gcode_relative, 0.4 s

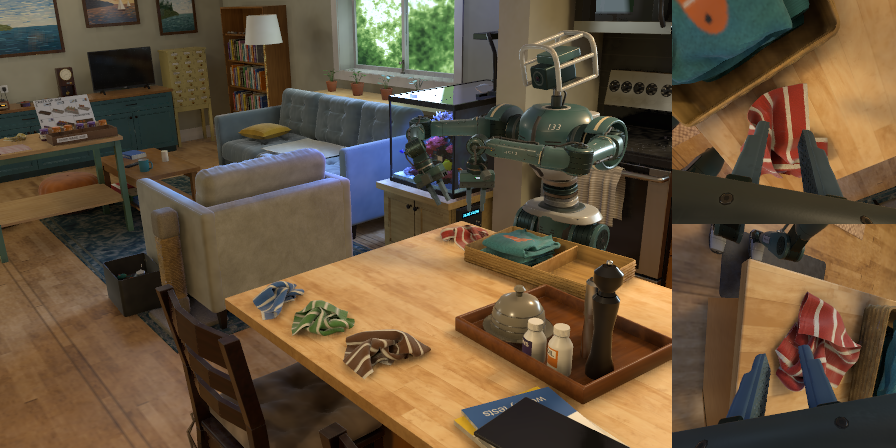R 434 -168 109, -19 46 -87, -33 80 50, 30. L 502 44 145, 0 -1 -100, 73 -68 1, 30. Base. Camera 2107 1427 843, -56 -76 -33, -79 61 -5

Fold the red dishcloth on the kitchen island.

T1 G91 G1 X1.8 Y11.6 Z-8.6 A3.7 B1.3 C1.6 S29.6
T2 G91 G1 X8.8 Y3.3 Z-14.1 A0.4 B-0.3 C-15.4 S30.0
